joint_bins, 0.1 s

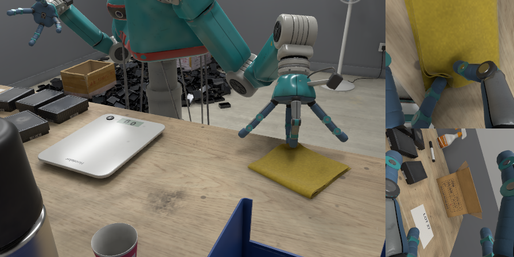R joints 10 10 -5 133 72 -71 34, 374 -70 1072, 32 94 -10, 88 -26 38, 126, tips 0 -73 123, 72 0 123, 0 72 123, -72 0 123. L joints -34 1 97 129 -128 98 -12, -94 638 926, 23 47 -85, 37 77 53, 16, tips 0 15 123, 95 0 110, 0 -15 124, -95 0 110. Torso joints 478. Camera 270 1145 1263, -28 -85 -46, -95 32 -3

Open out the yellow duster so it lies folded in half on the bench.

128 128 128 128 128 128 127 255 128 128 128 128 128 128 128 128 128 128 128 128 125 129 124 128 127 129 131 12 128 127 128 128 128 128 128 129 128 128 128 128 129
